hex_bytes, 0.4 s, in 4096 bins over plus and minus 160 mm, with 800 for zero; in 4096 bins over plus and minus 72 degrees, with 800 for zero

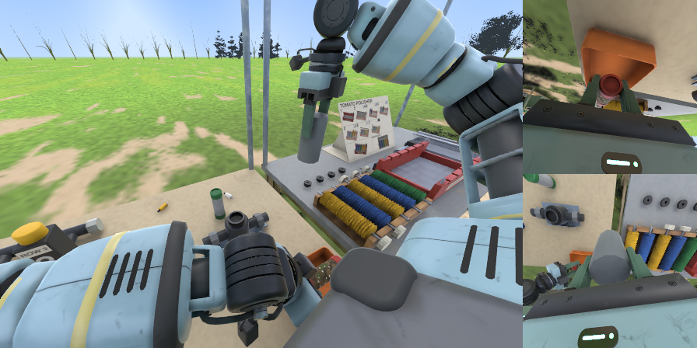R 128 147 416, -1 100 1, 67 0 74, 57. L 95 388 168, 50 82 28, -49 0 87, 34. Base. Camera 455, 0 56 83, 100 0 0

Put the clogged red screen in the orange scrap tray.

80080080080080080090C9007FD979800800800FFF800800800
